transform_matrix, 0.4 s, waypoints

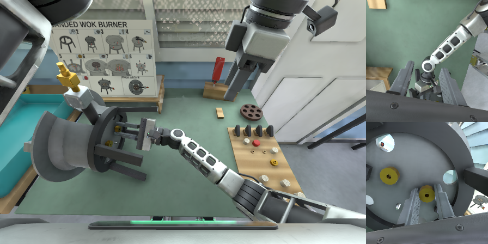R 364 227 137, 8 98 19, 74 -19 65, 25. L 350 -108 325, 3 13 -99, -98 22 0, 44. Base. Head 0 52. Camera 115 0 497, 62 0 -79, 0 -100 0
right matrix: -0.673 0.735 0.085 0.364 -0.086 -0.191 0.978 0.227 0.735 0.650 0.192 0.137; gripper: 0.025
left matrix: -0.217 -0.976 0.030 0.350 -0.967 0.219 0.129 -0.108 -0.133 -0.001 -0.991 0.325; gripper: 0.044
base: 0.000 0.000 0.000
head: 0.000 0.908

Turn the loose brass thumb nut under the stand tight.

right matrix: 0.174 0.981 0.085 0.364 -0.207 -0.048 0.977 0.227 0.963 -0.187 0.195 0.137; gripper: 0.000
head: 0.002 0.906
